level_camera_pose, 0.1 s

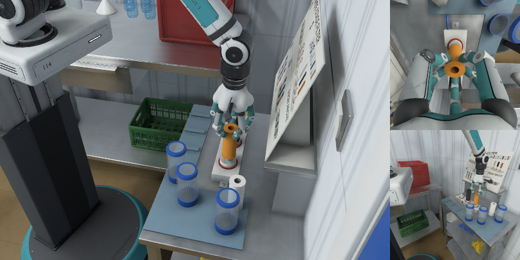R 98 640 757, 0 100 0, -39 0 92, 36, tips 0 -28 146, 25 -8 146, 14 20 147, -15 21 146, -24 -8 146. Base. Camera 807, 0 65 76, 100 1 0
R524660439500600500461500592036t500500500i500500500m500500500r500500500l500500500 B500500500

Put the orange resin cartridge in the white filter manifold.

R524661439500600500461500592021t500510496i487506494m491487493r507488494l516505493
